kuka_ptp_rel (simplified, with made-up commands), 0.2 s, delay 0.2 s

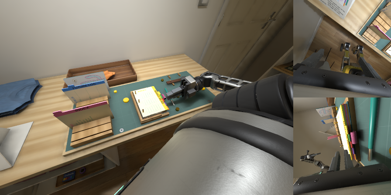R joints 121 124 -139 105 -31 74 -13, 270 -347 86, 36 91 -22, -8 -20 -98, 14. L joints 157 56 -115 112 135 -107 54, 298 248 364, 0 0 -100, 0 -100 0, 110. Torso joints 356. Base. Head -41 48. Camera 99 -53 428, 51 -45 -74, -66 -75 0

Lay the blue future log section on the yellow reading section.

R: PTP_REL {A1 1.22, A2 -7.31, A3 2.78, A4 3.16, A5 -2.27, A6 -1.49, A7 2.01}
R: GRIP(17.8)
L: PTP_REL {A1 0.05, A2 -0.04, A3 0.03, A4 0.03, A5 0.06, A6 0.00, A7 0.07}
